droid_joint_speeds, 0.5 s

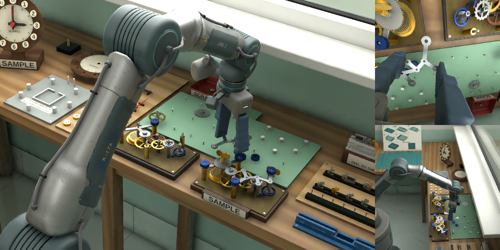R joints 17 35 84 6 59 19, 632 -157 44, 5 8 -100, 62 78 9, 67. Torso joints 25. Base. Camera -617 -438 934, 79 24 -56, 32 -95 5

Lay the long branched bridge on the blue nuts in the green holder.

[0.10, 0.17, -0.14, 0.00, -0.02, -0.11, 0.30, 0.000, 0.000, 0.000, 0.000]
